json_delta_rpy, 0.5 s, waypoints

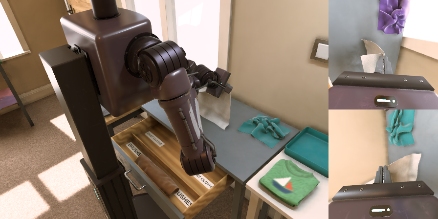R 489 -116 1042, 78 1 -62, -62 0 -78, 2. L 491 114 974, 46 0 -89, 89 0 46, 3. Base. Camera -241 -682 1613, 45 67 -59, 79 -61 -10

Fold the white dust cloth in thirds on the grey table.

{"right": {"position": {"x": -26.1, "y": 0.6, "z": 32.8}, "rotation": {"roll": -0.3, "pitch": -2.7, "yaw": 0.1}, "grip": 0.03}, "left": {"position": {"x": -30.2, "y": -0.2, "z": 31.5}, "rotation": {"roll": 0.2, "pitch": -8.6, "yaw": 0.1}, "grip": 0.03}, "base": {"forward": 0.1, "left": 0.0, "turn_left": 0.0}}
